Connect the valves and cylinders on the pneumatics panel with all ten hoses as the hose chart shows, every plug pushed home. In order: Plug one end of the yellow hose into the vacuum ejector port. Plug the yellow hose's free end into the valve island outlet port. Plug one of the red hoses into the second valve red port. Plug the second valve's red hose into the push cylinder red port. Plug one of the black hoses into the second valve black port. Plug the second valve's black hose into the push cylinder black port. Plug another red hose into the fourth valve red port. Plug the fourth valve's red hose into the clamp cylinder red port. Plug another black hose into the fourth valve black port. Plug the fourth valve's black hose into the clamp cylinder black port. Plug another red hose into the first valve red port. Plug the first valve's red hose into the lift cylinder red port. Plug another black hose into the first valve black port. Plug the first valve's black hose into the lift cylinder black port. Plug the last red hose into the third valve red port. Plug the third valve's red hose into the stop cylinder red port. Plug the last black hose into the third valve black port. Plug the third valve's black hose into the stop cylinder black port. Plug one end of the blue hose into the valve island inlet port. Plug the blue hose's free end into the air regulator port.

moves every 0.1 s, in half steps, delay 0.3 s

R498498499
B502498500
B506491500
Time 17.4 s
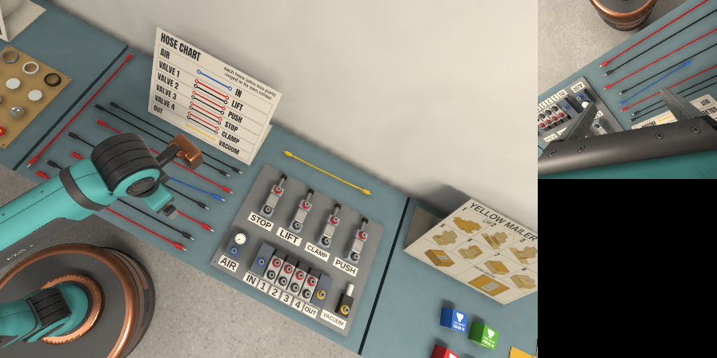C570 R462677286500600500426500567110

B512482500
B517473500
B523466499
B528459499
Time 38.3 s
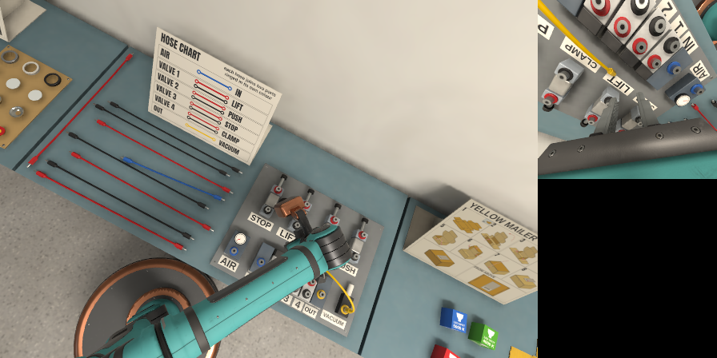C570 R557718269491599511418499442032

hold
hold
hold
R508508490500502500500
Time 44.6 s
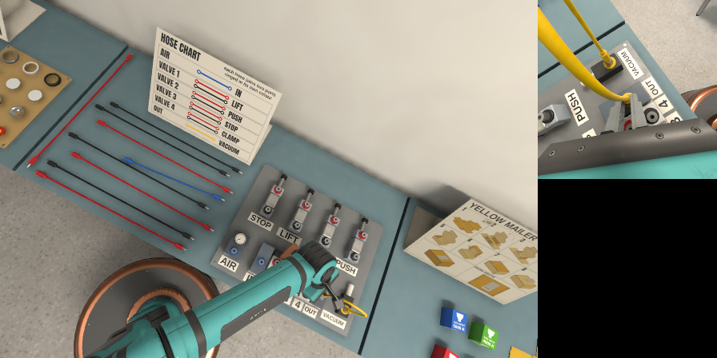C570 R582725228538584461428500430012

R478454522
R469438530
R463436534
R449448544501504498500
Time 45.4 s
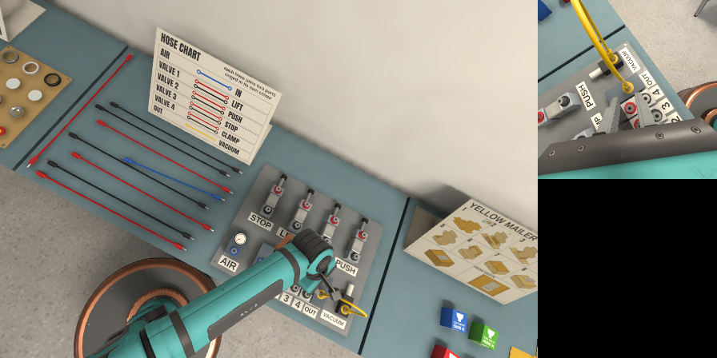C570 R573712236538584461427501431027

R413496572542578457500
R419496568546580456500
R422496565546580456500
R422494563548578457503
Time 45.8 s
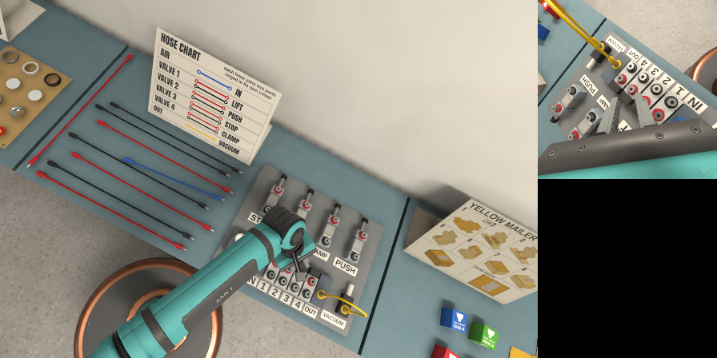C570 R556710250542583462412528462027

R422494563550578458500
R420496562550578458500
R419498561552578458500
R417498559552578458500
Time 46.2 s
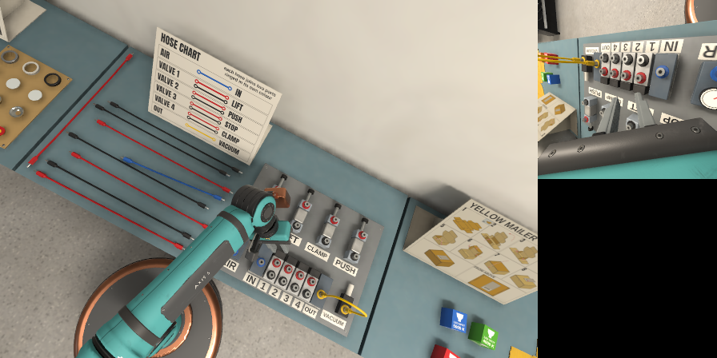C570 R542709263546581464419555520030

R415502552554576459500
R412510543555576461500
R410520531554574463500
R407530520556574464500
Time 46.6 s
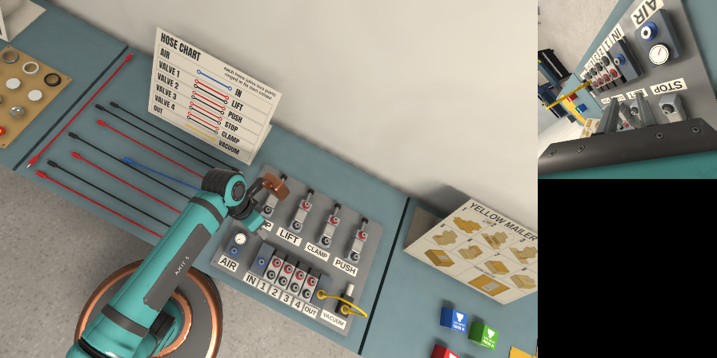C570 R529709273550580466453558567030

R406540509554572465500
R399552498551566468500
R399560492542554474503
R411556489528536484500
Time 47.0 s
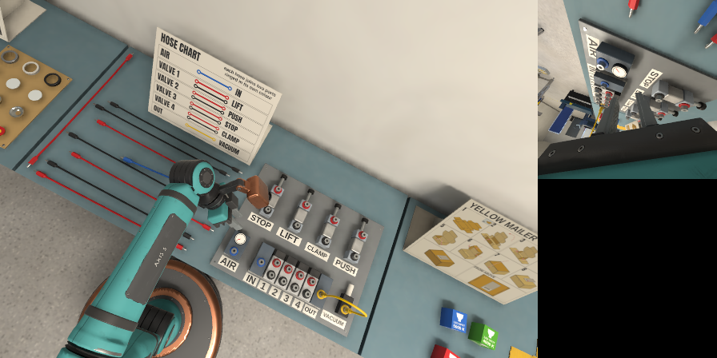C570 R512712279555578469505534594030

R434542491515518492500
R462524494
R484510497501502503500
hold
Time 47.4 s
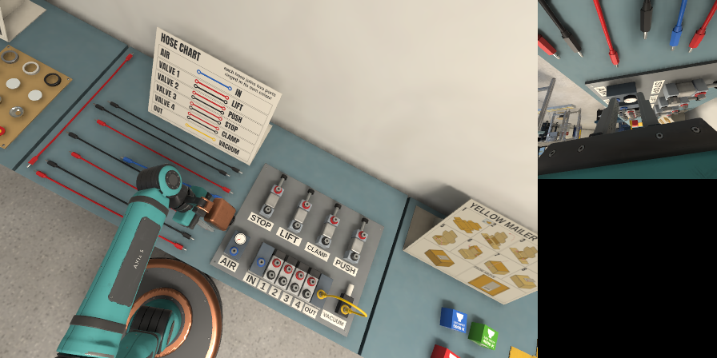C570 R494722279558576471542502591033

hold
R501498498500500500500
hold
hold
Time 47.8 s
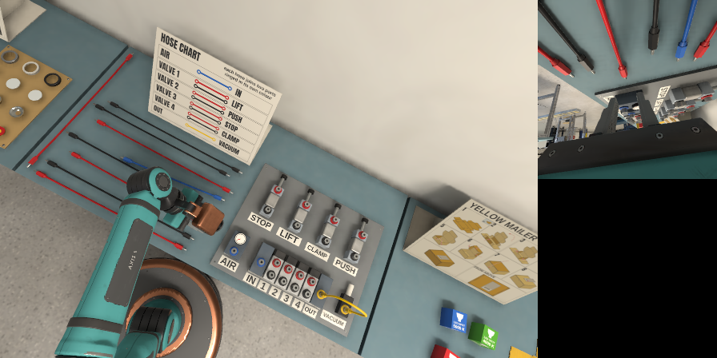C570 R489725278557577471545500589033

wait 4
R501500498
hold
hold
hold
R498520499
R496542499
R498560499
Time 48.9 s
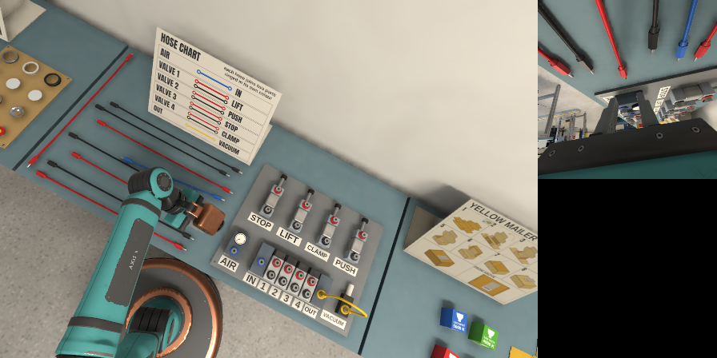C570 R490725278557577471545500589033

R498560499502498501500
R499552497
R499538497
R499520497
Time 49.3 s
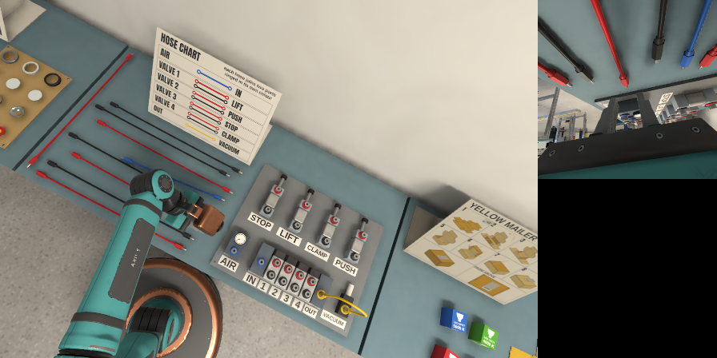C570 R489732278557576471545500589033

hold
hold
R499498497500500500467
hold
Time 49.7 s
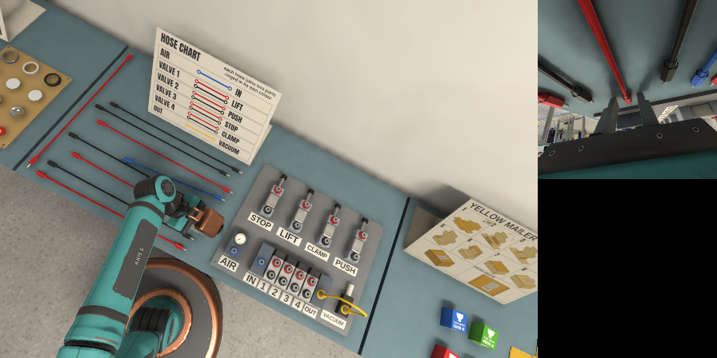C570 R489740278557577472544500590033

hold
hold
hold
hold
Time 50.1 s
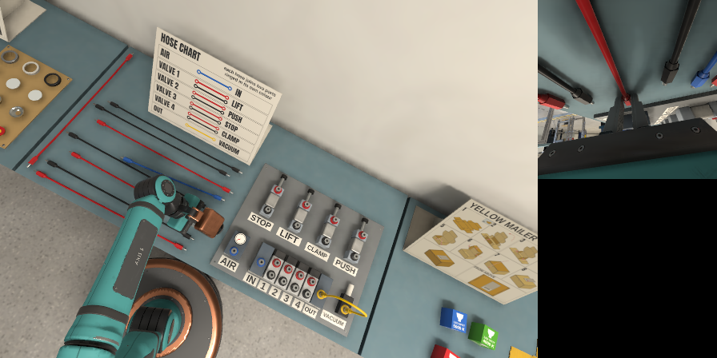C570 R489740278557577472544500590013

R503472499
R506444496502502501500
R515414488513506498500
R523400480527512494500
R530404474546520494500
R534416473561528495500
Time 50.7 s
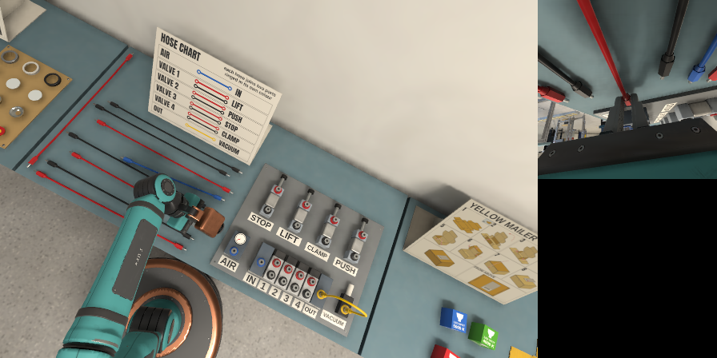C570 R490734278557577472545499589013

R534428473568532497500
R537434472570534500500
R542440470570534504500
R546446469569534508500
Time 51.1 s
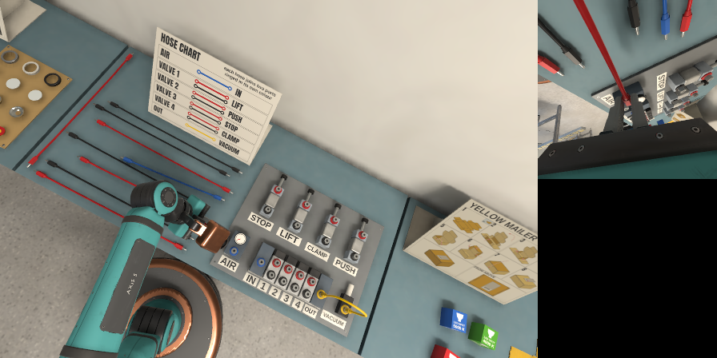C570 R495719275556581486554477581013

R547456467564532511500
R547464467557530513500
R546472469552526515500
R545480471549524516500
